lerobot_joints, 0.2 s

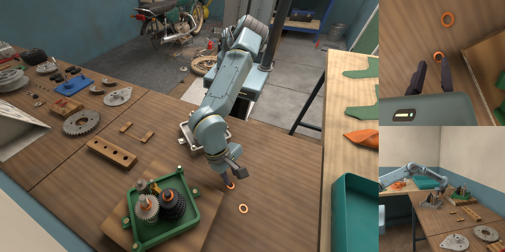R joints -25 64 -28 60 42 70 69, 739 242 39, 13 46 -88, 96 -29 -1, 31. Torso joints 522. Base. Camera 1006 273 538, -60 -35 -72, -48 88 -3
{"j1.pos": -25.5, "j2.pos": 63.6, "j3.pos": -28.4, "j4.pos": 60.0, "j5.pos": 41.9, "j6.pos": 70.0, "j7.pos": 69.4, "grip.pos": 43, "t1.pos": 521.8, "forward.pos": 0.0, "left.pos": 0.0, "turn_left.pos": 0.0}

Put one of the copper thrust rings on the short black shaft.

{"j1.pos": -25.1, "j2.pos": 65.4, "j3.pos": -27.7, "j4.pos": 58.6, "j5.pos": 44.4, "j6.pos": 67.9, "j7.pos": 70.3, "grip.pos": 43, "t1.pos": 521.9, "forward.pos": -0.1, "left.pos": 0.0, "turn_left.pos": 0.0}
